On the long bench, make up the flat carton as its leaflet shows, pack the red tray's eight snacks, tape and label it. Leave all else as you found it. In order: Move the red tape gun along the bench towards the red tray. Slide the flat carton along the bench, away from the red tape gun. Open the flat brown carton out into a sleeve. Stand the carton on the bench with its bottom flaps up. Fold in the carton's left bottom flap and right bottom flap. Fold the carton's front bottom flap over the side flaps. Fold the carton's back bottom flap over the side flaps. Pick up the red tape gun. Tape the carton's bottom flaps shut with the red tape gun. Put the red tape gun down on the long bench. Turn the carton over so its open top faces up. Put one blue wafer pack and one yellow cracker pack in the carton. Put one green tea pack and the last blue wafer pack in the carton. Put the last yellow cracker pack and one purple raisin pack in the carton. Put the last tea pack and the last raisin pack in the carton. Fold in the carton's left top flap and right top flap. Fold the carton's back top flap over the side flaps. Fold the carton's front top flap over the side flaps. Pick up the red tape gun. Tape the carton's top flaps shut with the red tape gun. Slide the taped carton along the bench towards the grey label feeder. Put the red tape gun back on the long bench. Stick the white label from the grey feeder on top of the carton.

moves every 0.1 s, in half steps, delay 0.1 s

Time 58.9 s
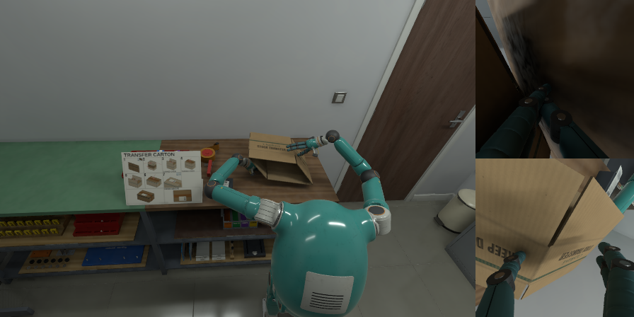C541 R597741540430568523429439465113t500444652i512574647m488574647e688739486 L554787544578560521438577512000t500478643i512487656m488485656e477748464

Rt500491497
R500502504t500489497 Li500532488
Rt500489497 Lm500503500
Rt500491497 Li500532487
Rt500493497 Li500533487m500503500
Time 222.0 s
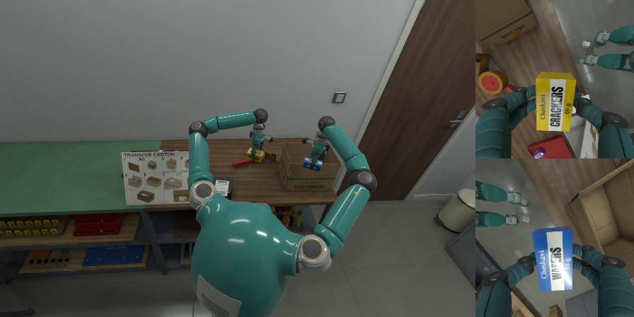C541 R604710481500600500537500593042t500470645i512529646m488529646e623670409 L533716502500600500463500407044t500531645i512469646m488470646e460675491

B527462539
B527463539
B527463540
B527463539
B526464538
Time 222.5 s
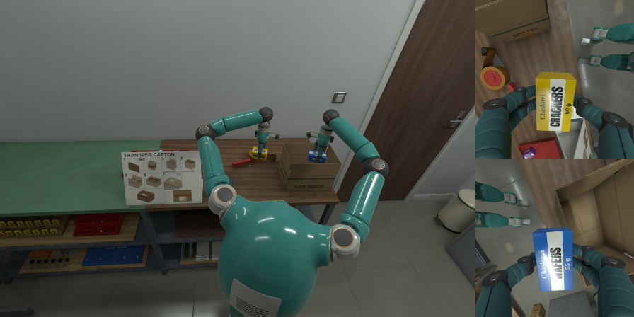C541 R612710496500600500522500598042t500470645i512529646m488529646e642670428 L540716506500600500478500402044t500531645i512469646m488470646e469675484

B525465537
B524466536
B523467535
B522468533
B521470532
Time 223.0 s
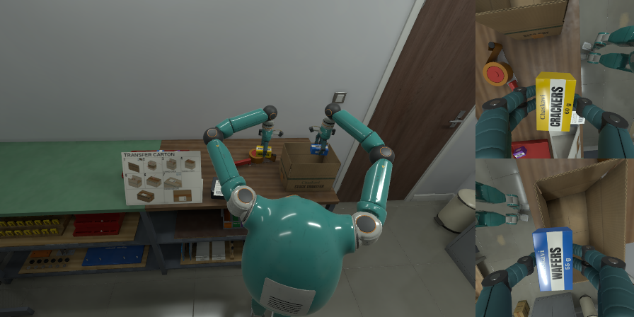C541 R618710510500600500508500600042t500470645i512529646m488529646e658670448 L545716510500600500492500400044t500531645i512469646m488470646e479675478

B520472529
B518474527
B517476525
B515478523
B513480521
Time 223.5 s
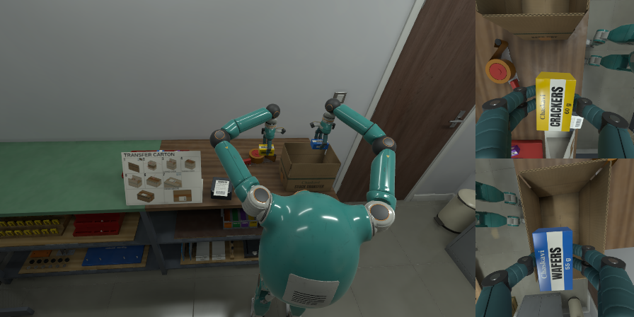C541 R622710522500600500497500600042t500470645i512529646m488529646e668670465 L549716514500600500503500400044t500531645i512469646m488470646e487675475

B512483518
B510486515
B508488512
B506491510
B504493507
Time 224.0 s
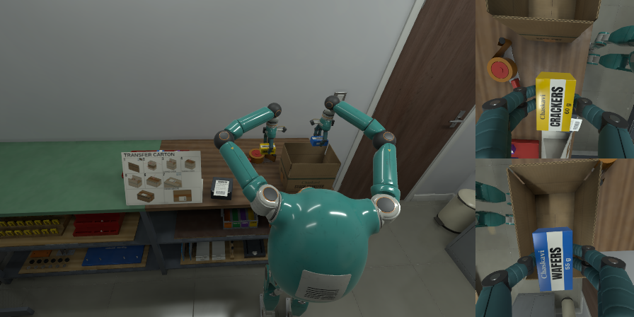C541 R623710529500600500491500600042t500470645i512529646m488529646e673670475 L550716517500600500509500400044t500531645i512469646m488470646e491675474

B503496504
hold
hold
hold
hold
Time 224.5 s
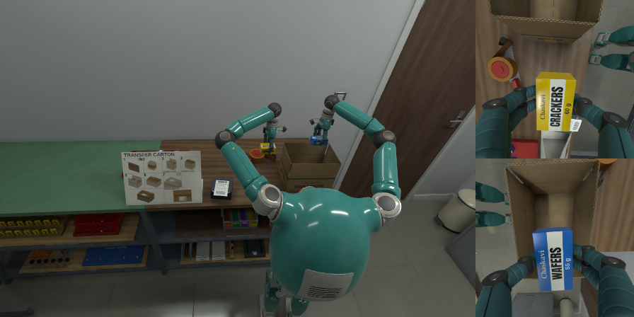C541 R623710530500600500490500600042t500470645i512529646m488529646e674670478 L551716517500600500510500400044t500531645i512469646m488470646e492675473

hold
hold
hold
hold
R510518495500502500500
R521540489500506500500
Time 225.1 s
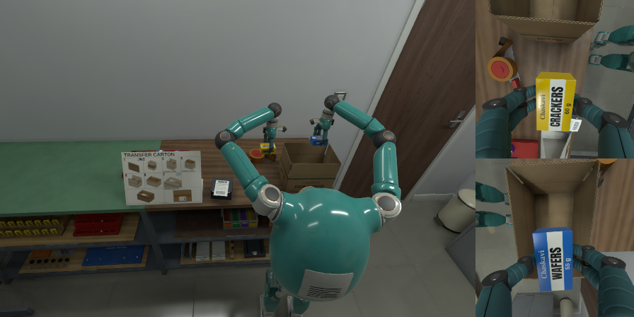C541 R623710530500600500490500600042t500470645i512529646m488529646e674670478 L551716517500600500510500400044t500531645i512469646m488470646e492675473

R528558489500506500500
R527572486500506500500
R521586485
R515592486e533536499
R514596485e529536499
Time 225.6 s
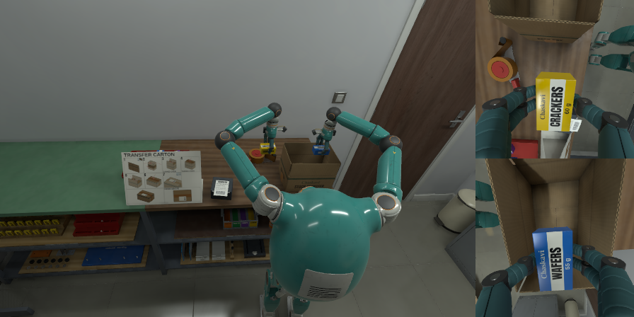C541 R629727526500600500495500600042t500470645i512529646m488529646e685678477 L551716517500600500510500400044t500531645i512469646m488470646e492675473

R513598487e523540500
R510598492
R505598496500502500500
R501598498
R500592500
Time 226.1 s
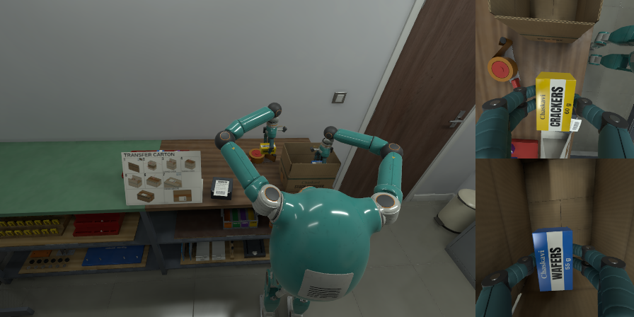C541 R632755524500600500495500600042t500470645i512529646m488529646e691689477 L551716517500600500510500400044t500531645i512469646m488470646e492675473

R501582498
R501570498e494532506
R500556500e494524506
R500546500e495522504
R500538500
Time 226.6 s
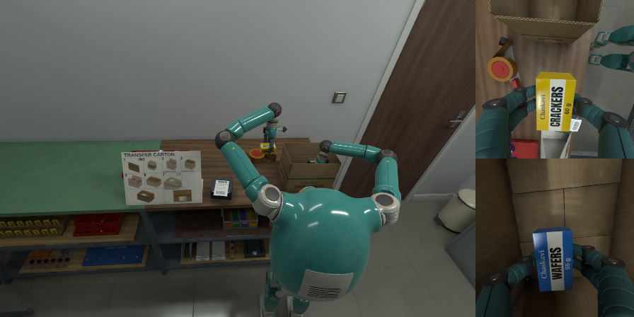C541 R632776524500600500495500600042t500470645i512529646m488529646e690700479 L551716517500600500510500400044t500531645i512469646m488470646e492675473

R500524500
hold
R500502500
hold
hold
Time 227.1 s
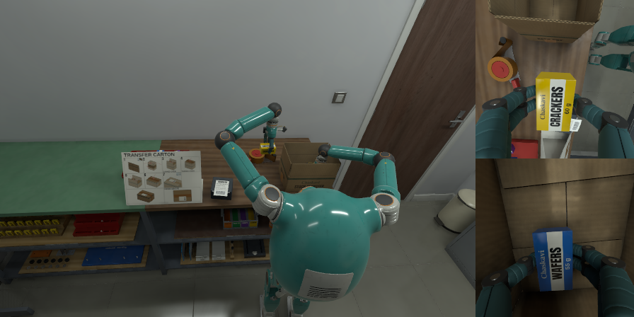C541 R632782523500600500495500600042t500470645i512529646m488529646e689703479 L551716517500600500510500400044t500531645i512469646m488470646e492675473

Rt500508498i500493498m500494499
Rt500503500i500498500m500498500
Rt500499500i500501500m500501500
Rt500498500i500502500m500502500
Rt500497500i500503500m500503500
Rt500496500i500504500m500504500
Rt500495500i500505500m500505500
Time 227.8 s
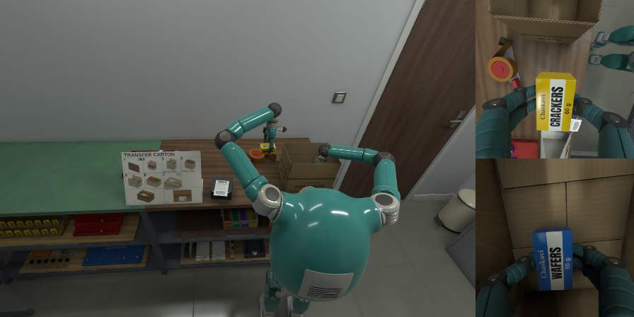C541 R632782523500600500495500600048t500467646i512531647m488532646e689703479 L551716517500600500510500400044t500531645i512469646m488470646e492675473

hold
Rt500498500
hold
R500496500
R500472500
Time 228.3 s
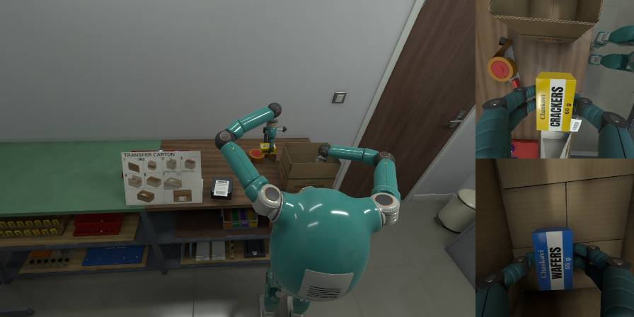C541 R632782523500600500495500600057t500462646i512536647m488536646e689703479 L551716517500600500510500400044t500531645i512469646m488470646e492675473

R500442500
R500414500
R500398500 L504500500
R499384502e498438492 L527500505
R495378504e492434493 L558500509500502500500
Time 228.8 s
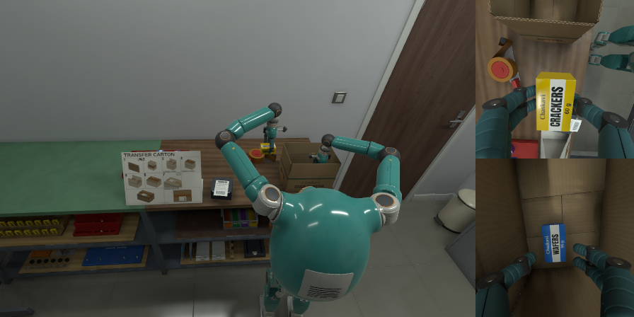C541 R632761523500600500495500600057t500462646i512536647m488536646e691695478 L552716517500600500510500400044t500531645i512469646m488470646e492675474

R493374508e484438495 L583500513
R494378510e478446498 L599502518500502500500
R492372514e470444496 L612496519
R500382512e473448495 L615500518500502500500
R544414508500498500500 L609500517500504500500
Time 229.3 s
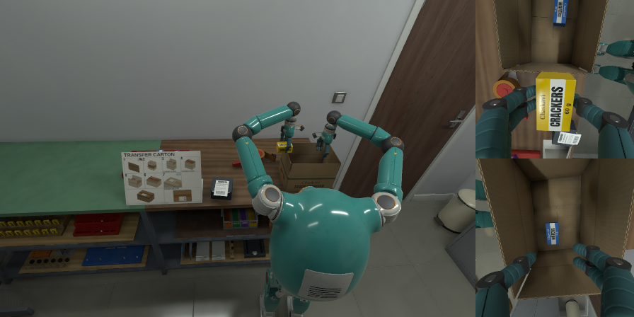C541 R630726526500600500495500600057t500462646i512536647m488536646e687678476 L578716521500600500508500400044t500531645i512469646m488470646e512674483

R592454502 L600502516
R619478497 L587498515503502499500
R622494495 L575498511
R611500495e561502457 L558500509500502500500
R599500495 L544498508
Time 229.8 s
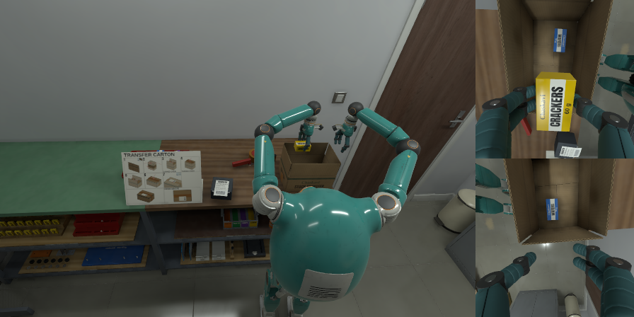C541 R657716526499600500495500600057t500462646i512536647m488536646e699674468 L602716525500600500506500400044t500531645i512469646m488470646e538674488

R586498496501500498500 L523500505
R577500497
R560500497
R546500497
R524498498 L500500500
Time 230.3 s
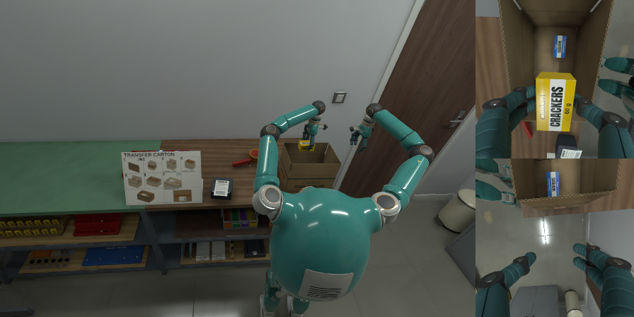C541 R678716525500600500495500600057t500462646i512536647m488536646e710675459 L606716526500600500505500400044t500531645i512469646m488470646e545674488

R507500500
hold
hold
L500520496
L500546493501502498500e482516506
L496568491e475526511
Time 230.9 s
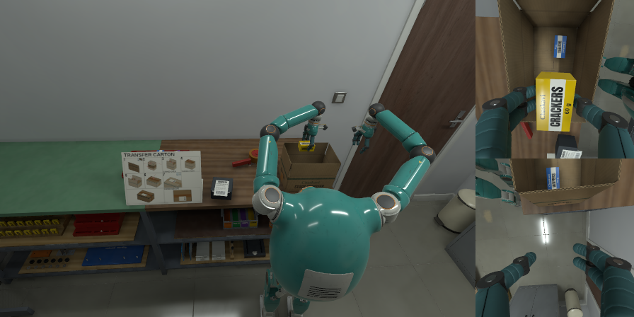C541 R680716524500600500495500600057t500462646i512536647m488536646e711676458 L607718526500600500505500400044t500531645i512469646m488470646e544675488

L494580487e472534511
L488592486e470544515
L488594486e470544510
L489600487e478548510
L493598489e486548508
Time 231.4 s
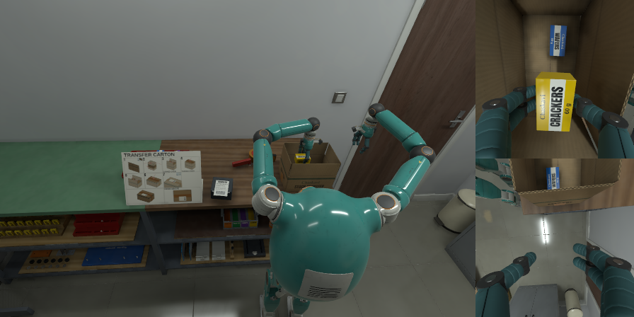C541 R680716525500600500495500600057t500462646i512536647m488536646e711676458 L605741523500600500504500400044t500531645i512469646m488470646e536685491

L497600493e493552508
L498594499e500550504
L500584500t500490498m500509498e502546504
L500570500e503538502
R500500500 L499562497e503534502
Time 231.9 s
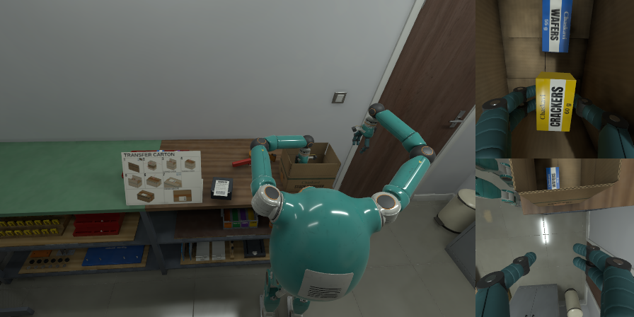C541 R680716525500600500495500600057t500462646i512536647m488536646e711675458 L604767521500600500504500400044t500531645i512470646m488470646e535699493

L500548500e504526500
L500538500
L500526500
L500512500
hold
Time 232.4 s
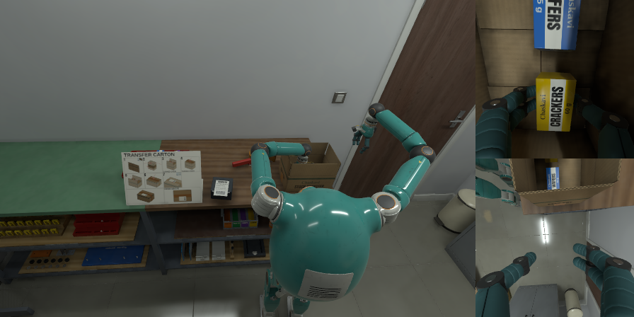C541 R680716525500600500495500600057t500462646i512536647m488536646e711675458 L604780521500600500504500400044t500531645i512470646m488470646e536706493

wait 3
Rt500498500i500502500m500502500 L500502500t500495499i500504499m500505499
Lt500501500i500501500m500501500
Ri500502500 Lt500501500i500498500m500498500
Lt500502500i500497500m500497500
Lt500503500i500496500m500496500
Lt500506500i500495500m500495500
hold
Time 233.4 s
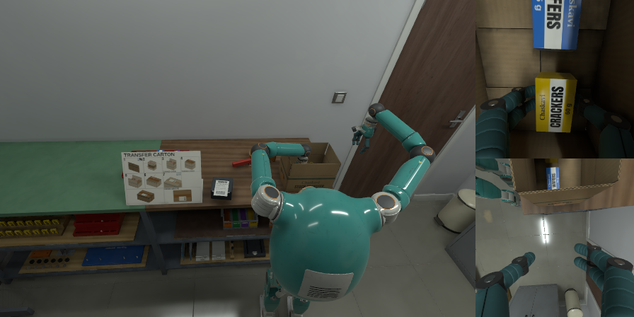C541 R680716525500600500495500600060t500461646i512538646m488538646e711675458 L603781521500600500504500400050t500534646i512467646m488467646e536706493

Lt500503500
hold
hold
L500484500
L500456500
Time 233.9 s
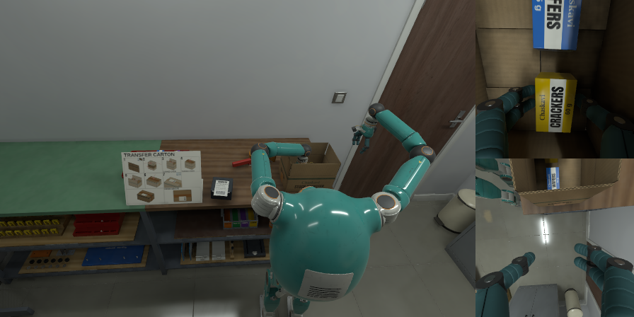C541 R680716525500600500495500600060t500461646i512538646m488538646e711675458 L603780521500600500504500400058t500538646i512463646m488463646e536706493

L502426501
L500408500
R486500501500496500500 L501392503e498438496
R461498500500486500500 L501380505e504432493
R433496499500476500500 L502374508e510434492
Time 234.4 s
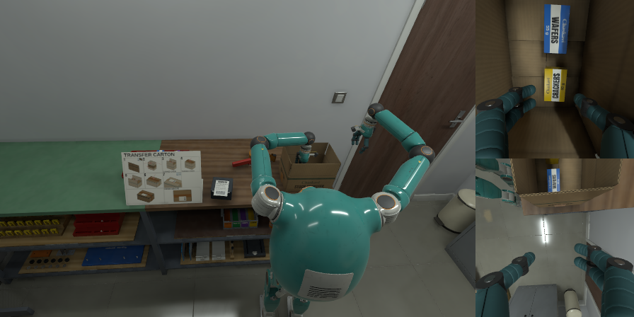C541 R678716525500600500492500600060t500461646i512538646m488538646e710675459 L604756521501600501504501400058t500538646i512463646m488463646e534695493

R412496498500470500500 L504376509e516438489
R406498497500468500500 L503378511e522440487
R408494498500466500500 L500374512500498500500
R417496499500470500500e456492530 L473400498500496500500
R426496499502474501500e460490523 L428438475499492502500
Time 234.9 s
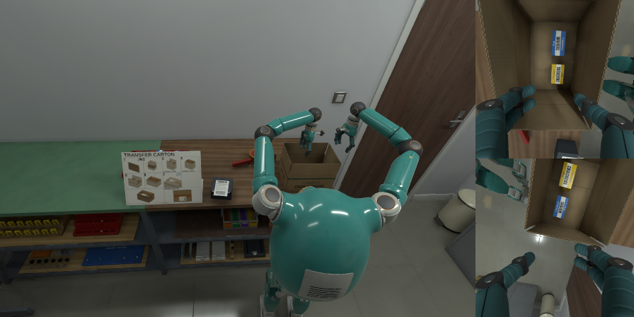C541 R654715524500600500463500593060t500461646i512538646m488538646e701674467 L604722524501600500505500400058t500538646i512463646m488463646e538677489

R436496498499478502500 L391468460499490502500
R447496498499482502500 L382486452500490500500
R465498500500488500500 L383496450500488500500
L384496448499488502500e382494452
L384494448499488502500e388496442
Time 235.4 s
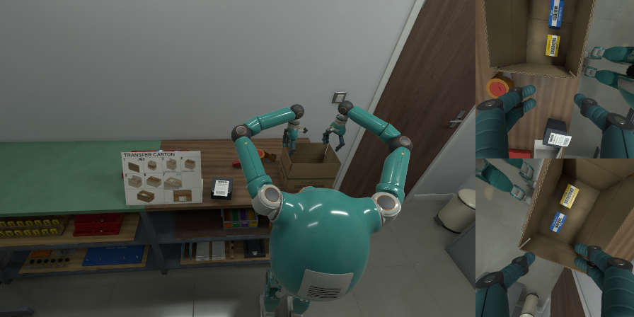C541 R640714524500600500448500586060t500461646i512538646m488538646e691673472 L574715512501600501515501401058t500538646i512463646m488463646e511673483

L384496448497488501500e394500431
L381494449498488499500
L383496450497488501500
L385496451499488502500
R500500500 L385494451499490502500
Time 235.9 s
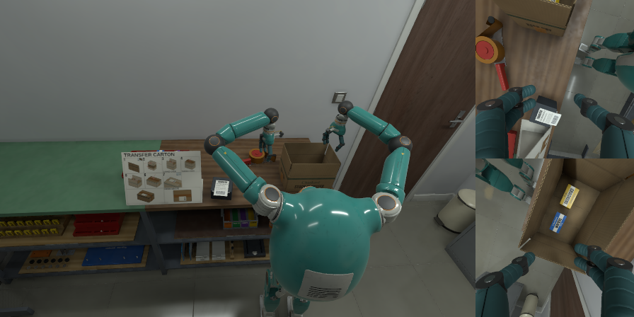C541 R640714524500600500449500586060t500461646i512538646m488538646e691673472 L542713498501600501526500404058t500538646i512463646m488463646e482673462

L386494449497490501500
L386494449499488502500
L385494451500488500500
L383494450500488500500
L385494451499488502500
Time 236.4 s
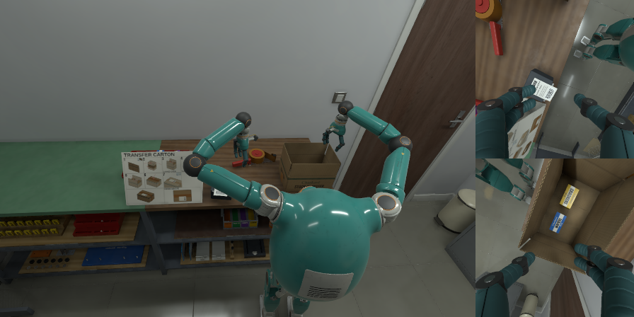C541 R640714524500600500449500586060t500461646i512538646m488538646e691673472 L509712484501600501537500407058t500538646i512463646m488463646e464675432

L383494450499488502500
L383494450499490502500e494514405
L385494451499490502500
L386494452500488500500
L385494451500488500500e516492430
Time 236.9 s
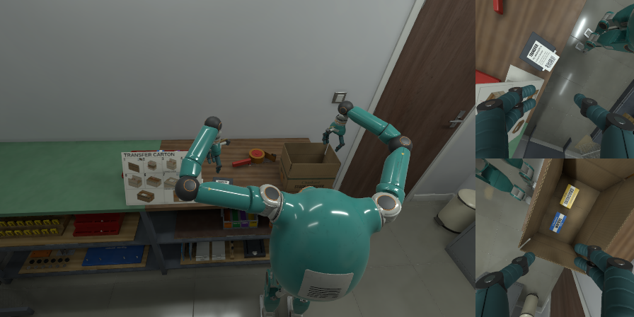C541 R640714524500600500449500586060t500461646i512538646m488538646e691673472 L477710470501600500547500411058t500538646i512463646m488463646e461678404

L385494451499488502500e520480440
L385492451499488502500e517486457
L385492451501490503500e515486467
L388496453499490502500e513484482
L392494454499490502500e506490494
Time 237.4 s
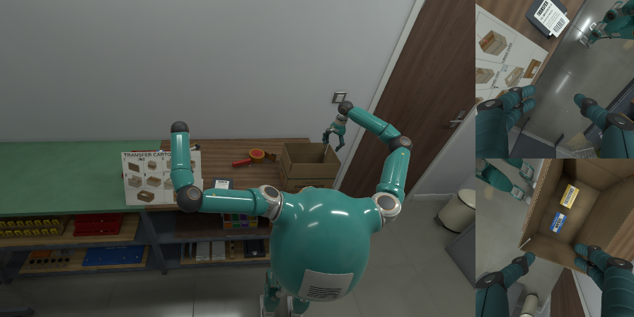C541 R640714524500600500449500586060t500461646i512538646m488538646e691673472 L445708456501600500556500417058t500538646i512463646m488463646e465675389

L401496459501490503500
L414498464499492502500
L429498471499494502500
L439498477499494502500
L451498480499494502500e499492518
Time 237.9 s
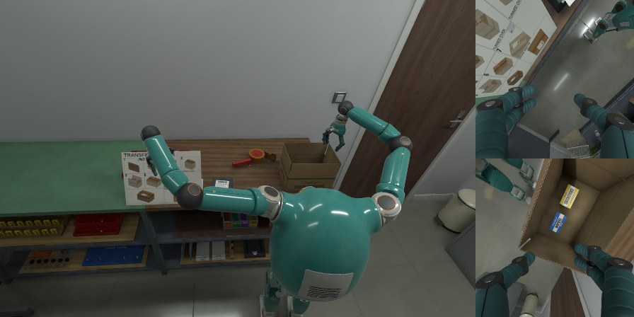C541 R640714524500600500449500586060t500461646i512538646m488538646e691673472 L420707445501600501563500422058t500538646i512463646m488463646e466673390

L468498488e502488513
L487498494
hold
hold
L499500502
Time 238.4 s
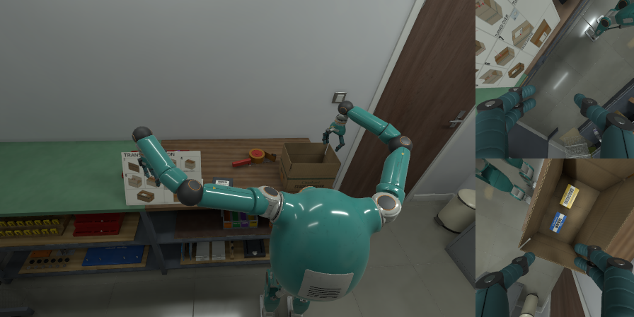C541 R640714524500600500449500586060t500461646i512538646m488538646e691673472 L415707443500600500564500423058t500538646i512463646m488463646e465672393

hold
B499501498
B497504496
B495507493
B494510490
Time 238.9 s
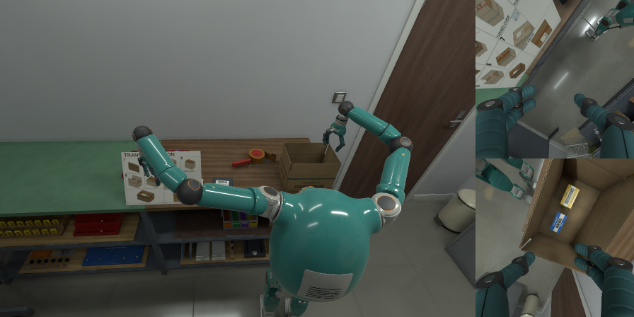C541 R641714523500600500449500586060t500461646i512538646m488538646e691673471 L414707444500600500564500423058t500538646i512463646m488463646e465672394

B492513487
B490516485
B488518482
B487520480
B486523477
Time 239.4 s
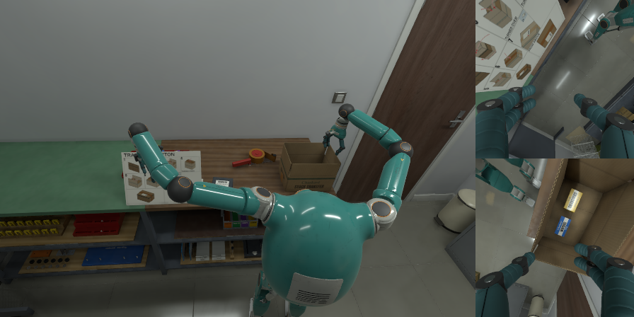C541 R639714515500600500454500589060t500461646i512538646m488538646e687673462 L408707449500600500559500419058t500538646i512463646m488463646e456672396

B484525475
B483527473
B482530470
B480532468
B479533467
